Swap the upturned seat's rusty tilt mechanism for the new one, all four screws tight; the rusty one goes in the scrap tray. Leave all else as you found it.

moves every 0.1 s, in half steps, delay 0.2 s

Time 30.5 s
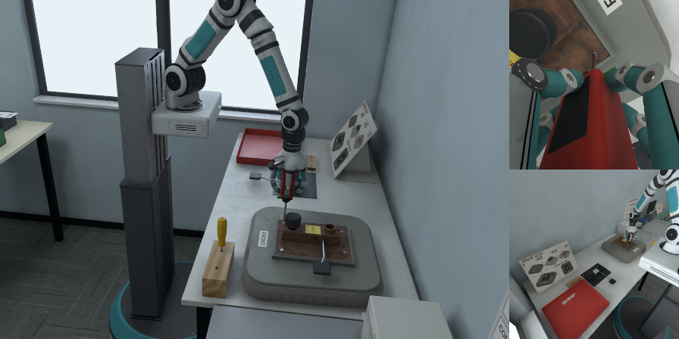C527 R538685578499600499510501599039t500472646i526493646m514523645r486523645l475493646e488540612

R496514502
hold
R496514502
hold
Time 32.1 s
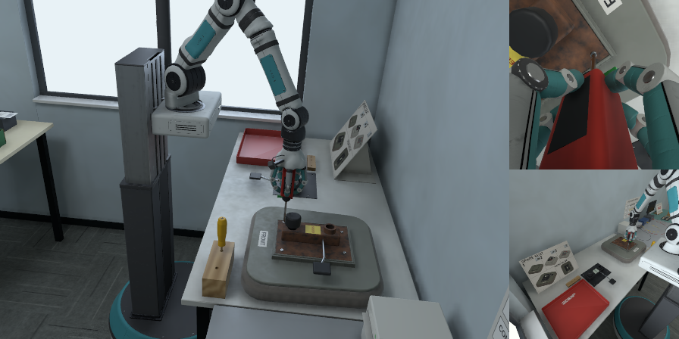C527 R538684578499600499510501599039t500472646i526493646m514523645r486523645l475493646e488540613

hold
hold
hold
R496498502
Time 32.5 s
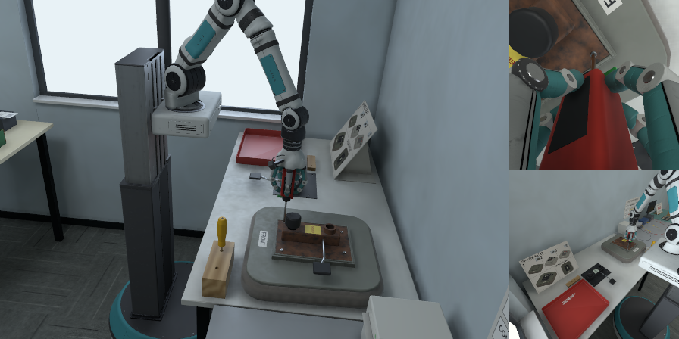C527 R538684578499600499510501599039t500472646i526493646m514523645r486523645l475493646e488540613

R496478502
R500460500
R507450498
R536456491
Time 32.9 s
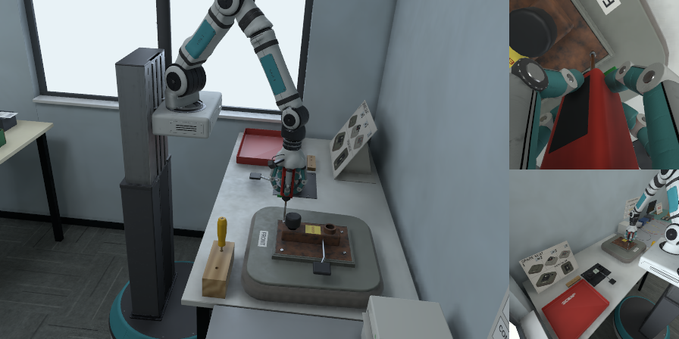C527 R538683578499600499510501600039t500472646i526493646m514523645r486523645l475493646e487539613

R570466486
R595482481
R605494479
R608506478
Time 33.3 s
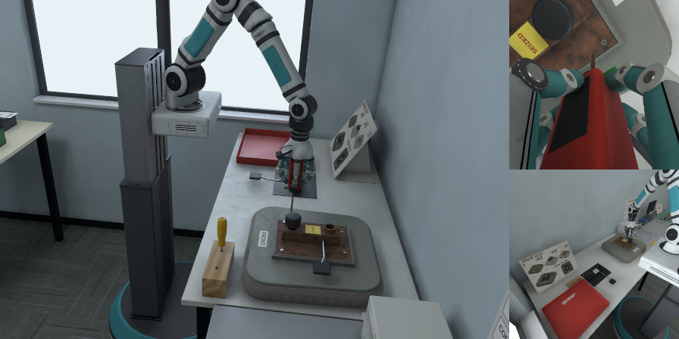C527 R545674577499600499510501600039t500472646i526493646m514523645r486523645l475493646e486538615

R606512477
R603516477
R598520481
R575526485
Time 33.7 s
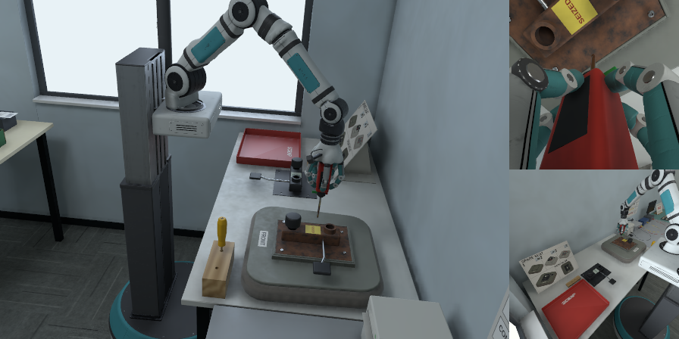C527 R569675572498600499510501600039t500472646i526493646m514523645r486523645l475493646e500549611

R550524490
R524512494
hold
R497496500
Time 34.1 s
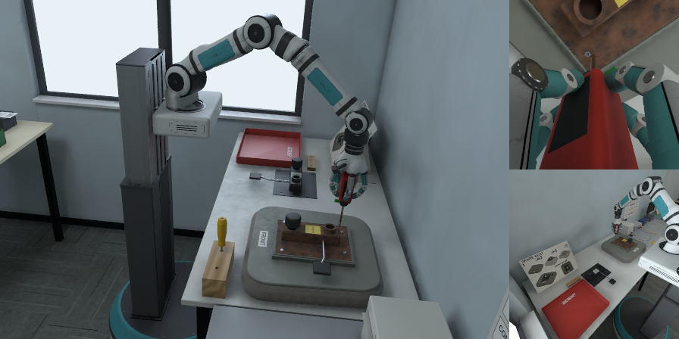C527 R586681569498600499510501600039t500472646i526493646m514523645r486523645l475493646e510563608

hold
R497498500
R500506500498500499500
R500512500498498499500
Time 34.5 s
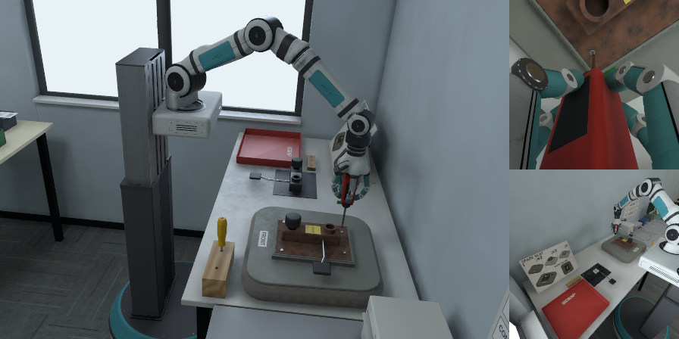C527 R587681568499600499510501600039t500472646i526493646m514523645r486523645l475493646e511564608

R499516502
R499514502
R497514500
R497516500
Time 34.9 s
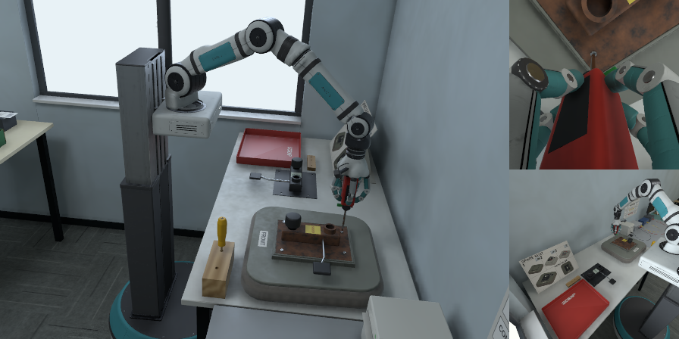C527 R587684568499600499509501600039t500472646i526493646m514523645r486523645l475493646e512565608

R497518500
hold
hold
R494516500
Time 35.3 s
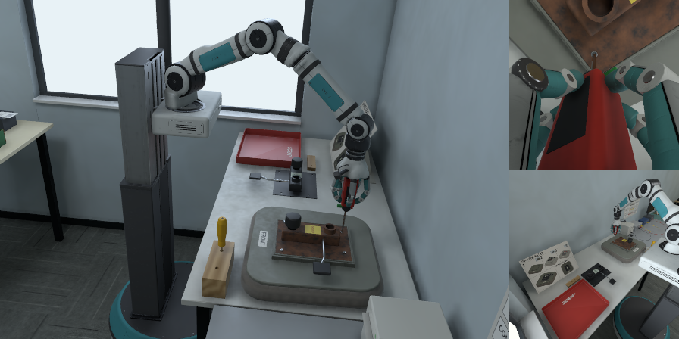C527 R587685568499600498509502600039t500472646i526493646m514523645r486523645l475493646e512566607

hold
hold
hold
R494516500
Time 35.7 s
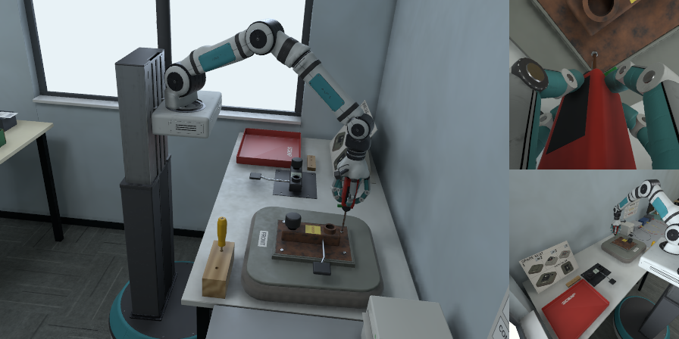C527 R588685568499600498509502600039t500472646i526493645m514523645r486523645l475493646e512566607

hold
hold
R494516500
hold
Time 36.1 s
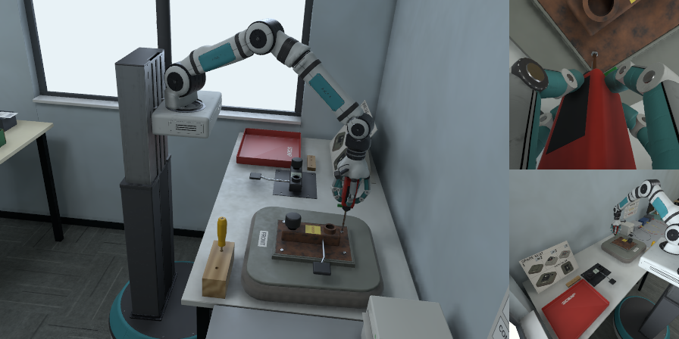C527 R588685568499600498509502600039t500472646i526493645m514523645r486523645l475493646e512566607

hold
hold
R494516500
hold
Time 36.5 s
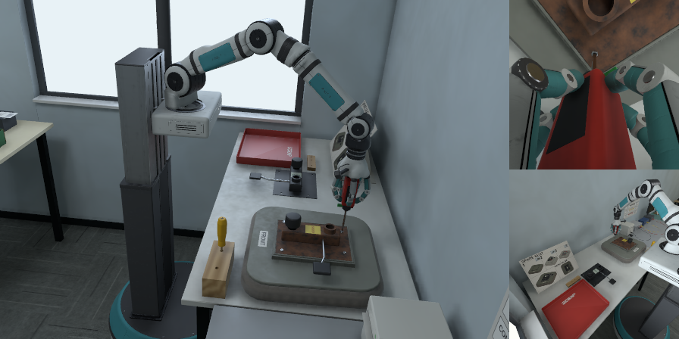C527 R588684568499600498509502600039t500472646i526493645m514523645r486523645l475493646e512566607

hold
hold
hold
R494518500
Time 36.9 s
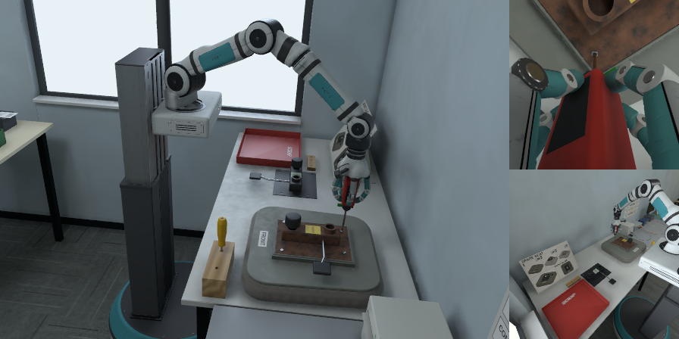C527 R588684568499600498509502600039t500472646i526493645m514523645r486523645l475493646e512566607

hold
R494518500
R494518500
R494518500
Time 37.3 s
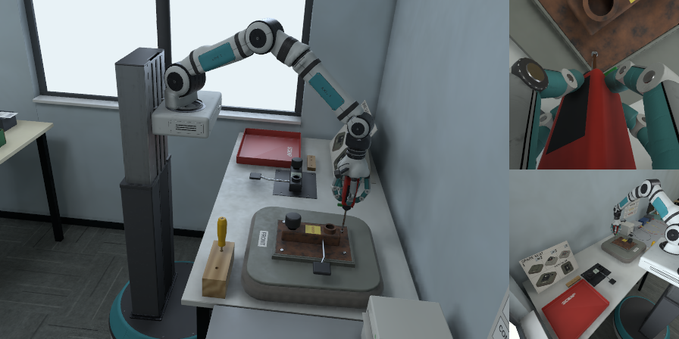C527 R588684568499600498509502600039t500472646i526493645m514523645r486523645l475493646e512566607

hold
hold
hold
hold
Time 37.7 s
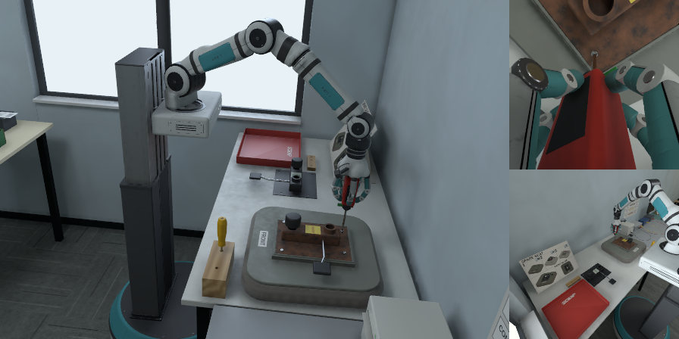C527 R588684568499600498509502600039t500472646i526493645m514523645r486523645l475493646e512566607

hold
hold
R494502500
R494484500
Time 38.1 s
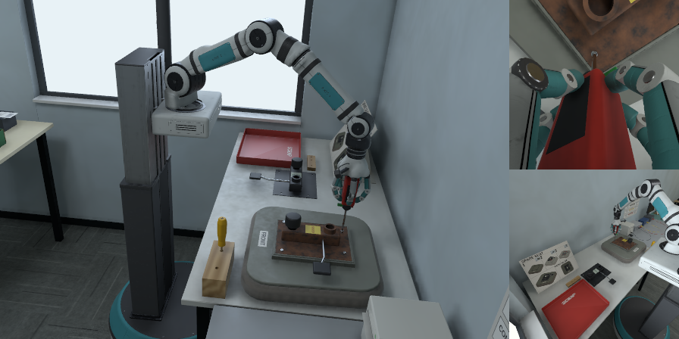C527 R588684568499600498509502600038t500472646i526493645m514523645r486523645l475493646e512566607

R497468500
R495454496500500497500
R493452481
R492458459
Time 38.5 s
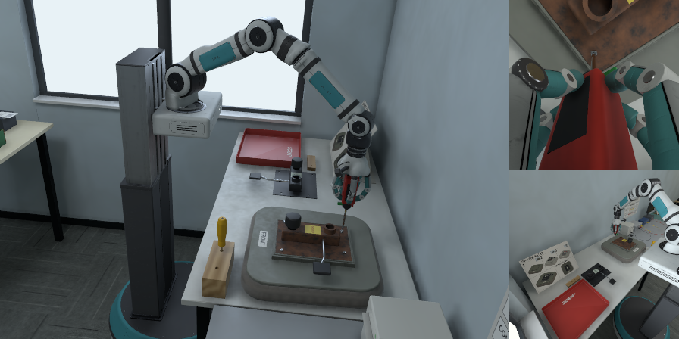C527 R588681568499600499509502600039t500472646i526493646m514523645r486523645l475493646e511564608

R492478433
R489498412
R487516405
R489526412500502497500
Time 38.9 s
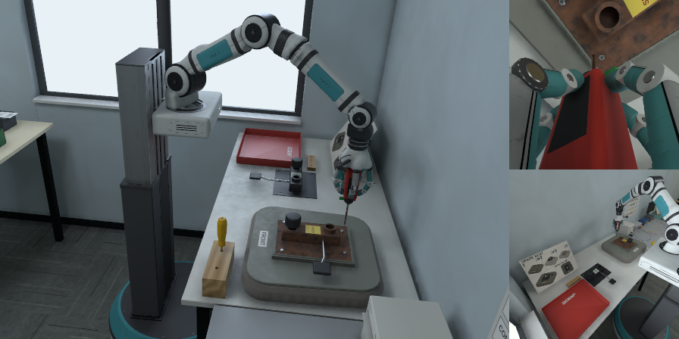C527 R586674560500600498509502600039t500472646i526493646m514523645r486523645l475493646e508562605

R492530435
R494526461498500499500
R497514485
R497502497
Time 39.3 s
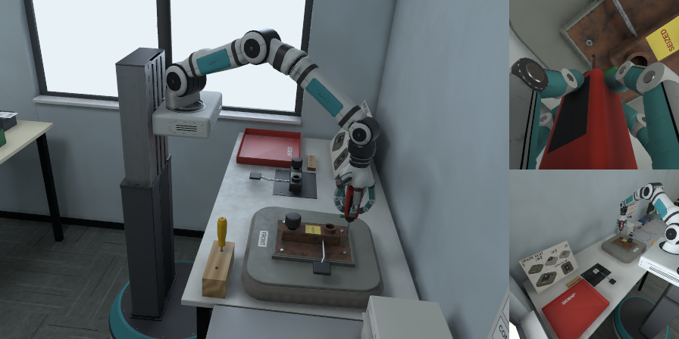C527 R584679541501600499510501600039t500472646i526493646m514523645r486523645l475493646e509572596

hold
R497496503498500499500
hold
hold
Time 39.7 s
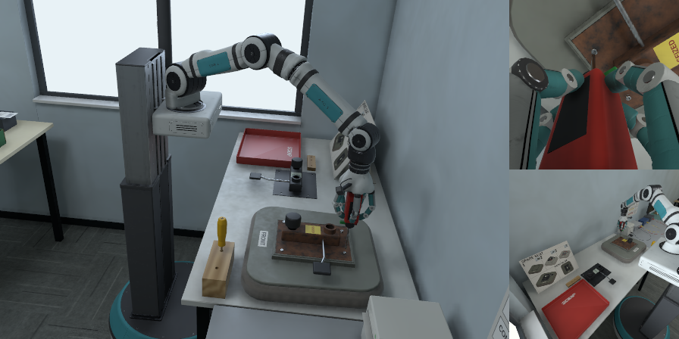C527 R584682539501600499509501600039t500472646i526493646m514523645r486523645l475493646e509574594

hold
hold
hold
R497494503
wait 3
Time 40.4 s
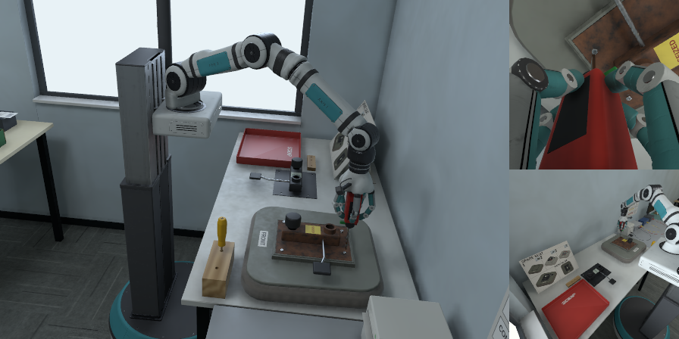C527 R584682539501600498509502600039t500472646i526493646m514523645r486523645l475493646e509574594

R497504503500500503500
R499512502
R499516502
R499514502500500500500
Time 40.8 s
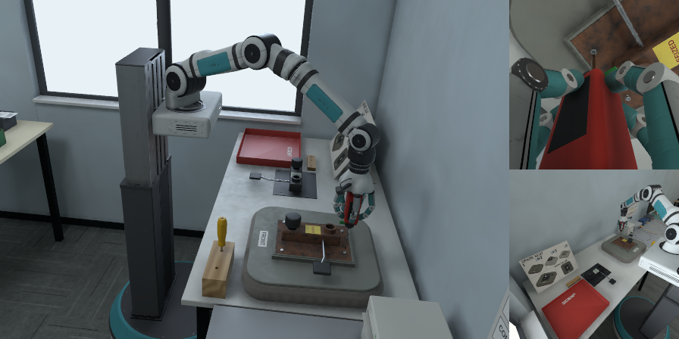C527 R584683540500600499509501600039t500472646i526493646m514523645r486523645l475493646e509574594

R497514503
R497516503
hold
hold
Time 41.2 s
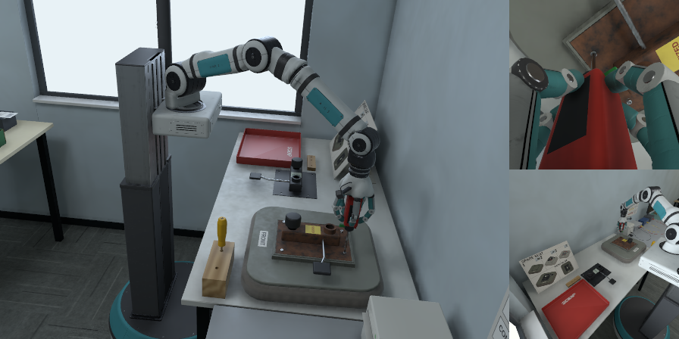C527 R584685539500600498509502600038t500472646i526493645m514523645r486523645l475493646e510577594

hold
hold
hold
hold
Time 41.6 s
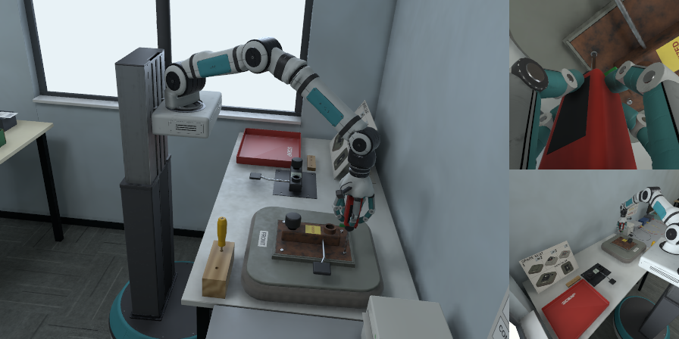C527 R585685540500600498509502600038t500472646i526493645m514523645r486523645l475493646e511577594

R496514502
hold
R496512502
hold
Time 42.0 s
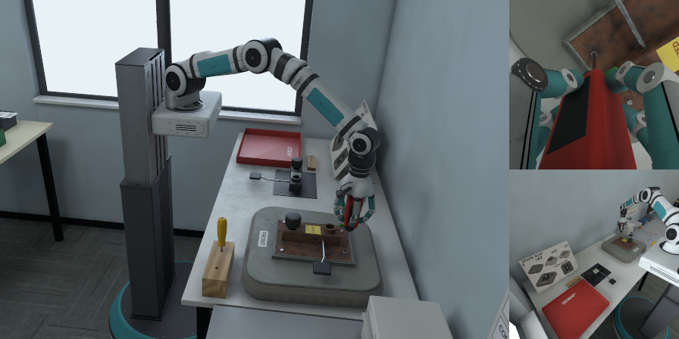C527 R585685540499600498509502600038t500472646i526493645m514523645r486523645l475493646e511577594

hold
hold
hold
R496512502
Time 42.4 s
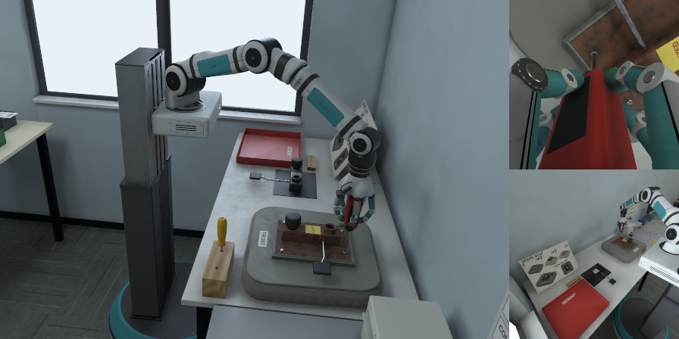C527 R585685540499600498509502600038t500472646i526493645m514523645r486523645l475493646e511577594

hold
hold
hold
hold
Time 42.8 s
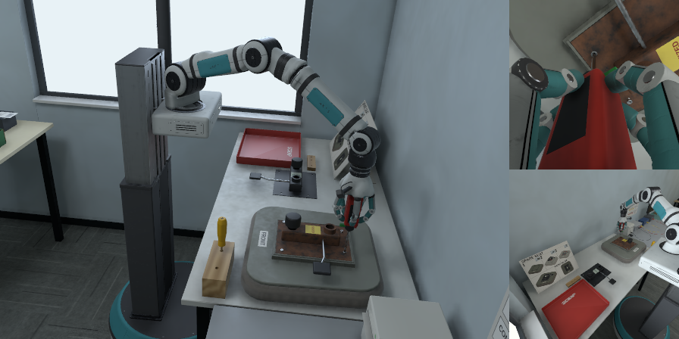C527 R585685539499600498509502600039t500472646i526493645m514523645r486523645l475493646e511577594

R496512502
hold
hold
hold
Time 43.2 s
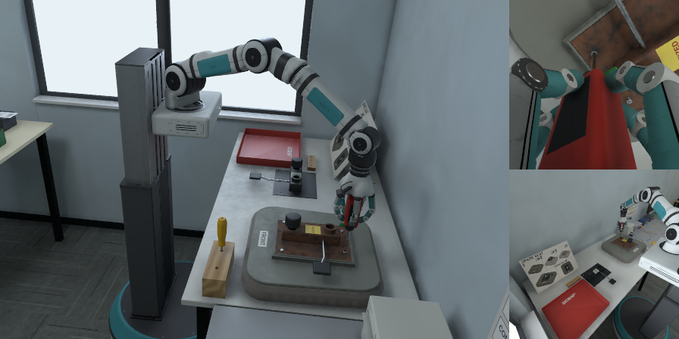C527 R585684539499600498509502600039t500472646i526493645m514523645r486523645l475493646e511577594

hold
hold
R495514503
hold
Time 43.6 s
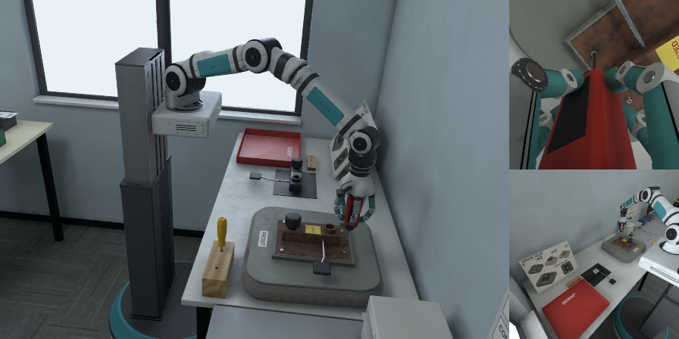C527 R585684539499600498509502600039t500472646i526493645m514523645r486523645l475493646e511577594

hold
hold
hold
hold
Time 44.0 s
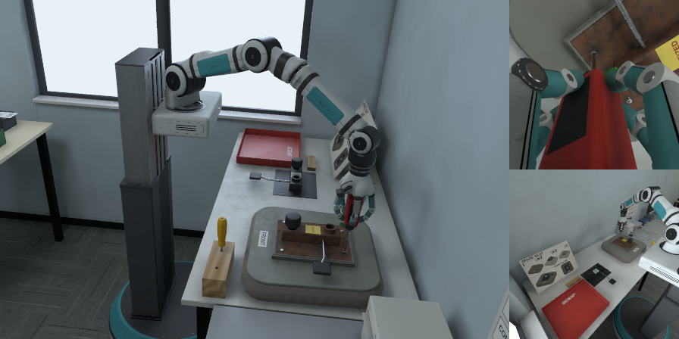C527 R585684540500600498509502600038t500472646i526493645m514523645r486523645l475493646e510577594

R496512502
R496498502
R496480502
R493460502
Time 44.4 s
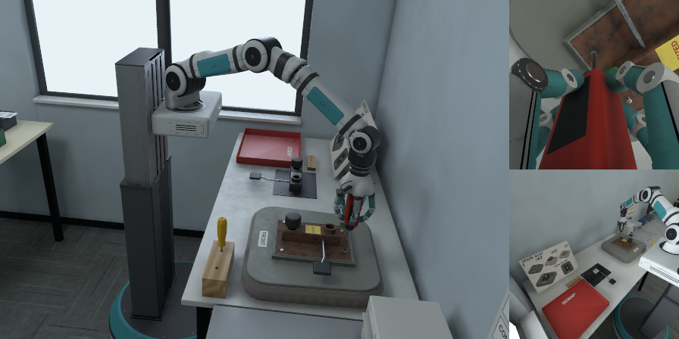C527 R585684540499600498509502600039t500472646i526493645m514523645r486523645l475493646e510577594

R485446503
R456452502
R426464500
R401480500
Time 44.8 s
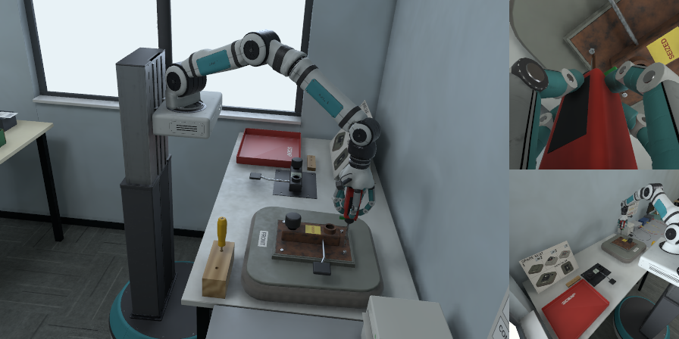C527 R582677540500600499509501600039t500472646i526493646m514523645r486523645l475493646e508572595

R391492502
R387504504
R388510502500500500500
R389518500
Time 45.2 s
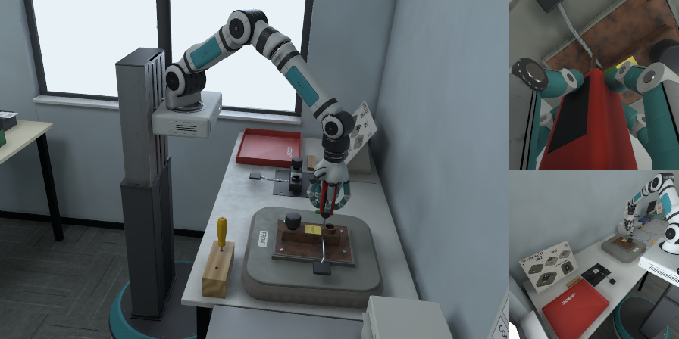C527 R562674539500600499509501600038t500472646i526493646m514523645r486523645l475493646e498557596

R395522500500500500500
R418524501
R445522503
R472514502
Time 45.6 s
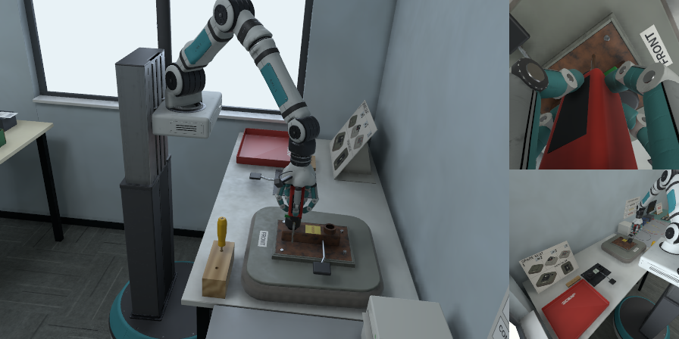C527 R539679539501600499509501600038t500472646i526493646m514523645r486523645l475493646e487549596

hold
hold
hold
R497502503
R499510502
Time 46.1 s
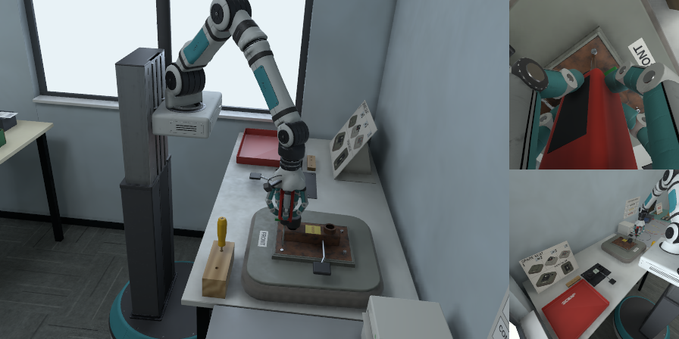C527 R534682539500600499509501600039t500472646i526493646m514523645r486523645l475493646e485548595

R499516502
R499516502499500502500
R497514503
R497514503500500500500
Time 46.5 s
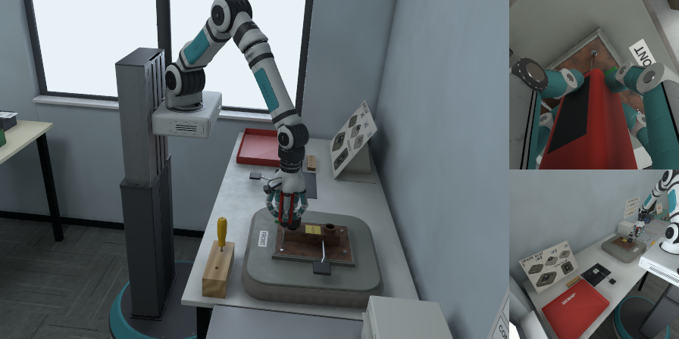C527 R534684539500600499509501600039t500472646i526493646m514523645r486523645l475493646e486549594

R497516503
hold
hold
hold
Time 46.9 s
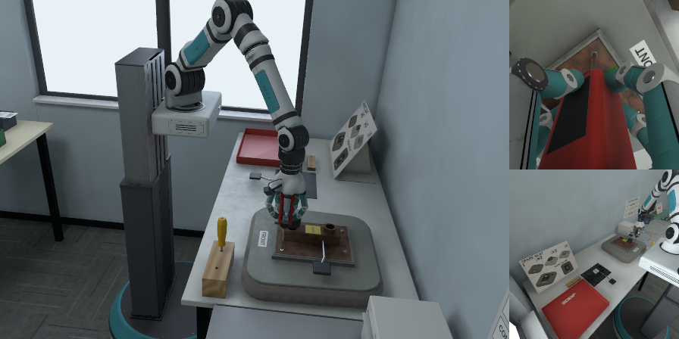C527 R534685539500600498509502600038t500472646i526493645m514523645r486523645l475493646e487550594

R497514500
hold
hold
hold
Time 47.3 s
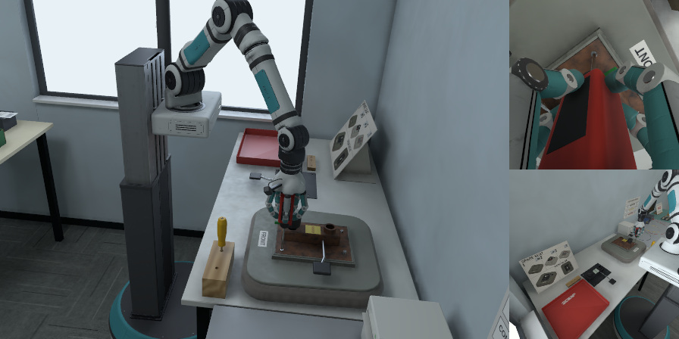C527 R534685539500600498509502600038t500472646i526493645m514523645r486523645l475493646e487550594

hold
hold
R497514503
hold
